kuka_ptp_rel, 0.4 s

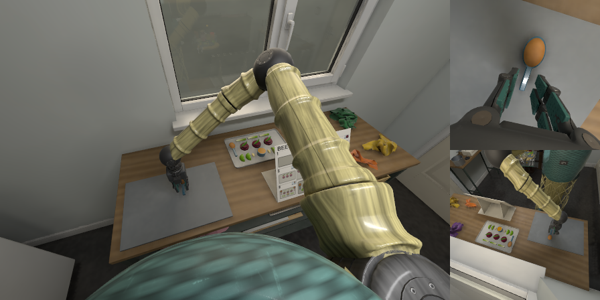R joints 102 10 48 106 -88 -50 91, 612 75 60, 0 -1 -100, -1 -100 1, 35. Torso joints 834. Base. Head -15 48. Camera 126 -21 821, 65 -17 -74, -26 -97 0

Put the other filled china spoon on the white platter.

PTP_REL {A1 -1.47, A2 -0.49, A3 -0.76, A4 -1.02, A5 -1.25, A6 0.80, A7 0.40}
